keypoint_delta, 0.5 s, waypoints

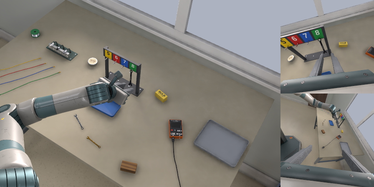R 313 921 301, -36 66 66, 71 -26 65, 128. L 11 1155 954, 41 65 65, 81 8 -59, 32. Camera 1257, 5 78 63, 100 -6 0

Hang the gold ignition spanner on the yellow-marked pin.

R500501500501499501501499501 L524444469450542481482523481
